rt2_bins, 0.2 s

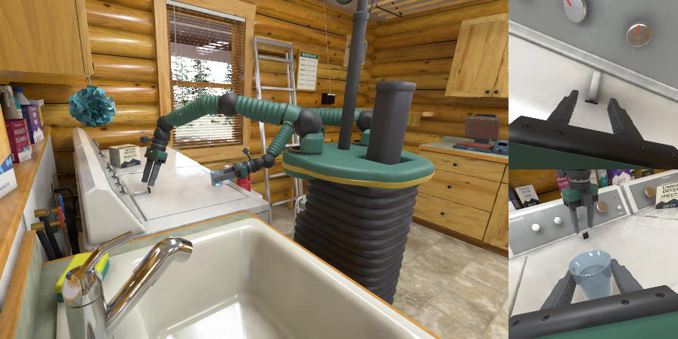R 411 415 53, 32 91 -28, 94 -34 0, 61. L 490 701 52, -7 36 -93, 98 19 -1, 55. Base. Camera -641 917 423, 79 -54 -27, -55 -83 4

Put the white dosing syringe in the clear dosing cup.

0 129 127 129 128 128 128 120 128 126 128 128 128 128 128 128 128 128
